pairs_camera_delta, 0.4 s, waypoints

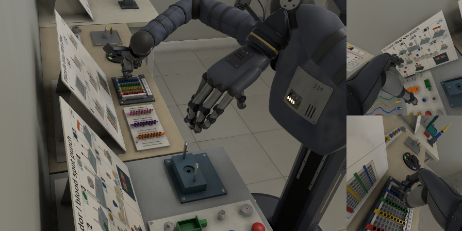R -163 -143 1309, -12 75 65, -30 -65 70, 5, tips 14 40 122, 24 60 126, 6 60 125, -10 41 66, -22 39 59. L 82 -8 682, -8 78 62, 87 -25 43, 96, tips 15 12 123, 21 -106 124, 4 -106 125, -13 -107 122, -28 -104 102. Camera 742, 8 -78 -61

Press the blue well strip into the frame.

R: position x=+0 y=-5 z=+1 rotation rx=+0.6 ry=+0.4 rz=-1.3 grip=+47 thumb thumb_x=+3 thumb_y=-37 thumb_z=+2 index index_x=+0 index_y=+11 index_z=+0 middle middle_x=+0 middle_y=+11 middle_z=+0 ring ring_x=+0 ring_y=+0 ring_z=+0 little little_x=+0 little_y=+0 little_z=+0 | L: position x=-6 y=-2 z=+3 rotation rx=-0.1 ry=+0.2 rz=-0.2
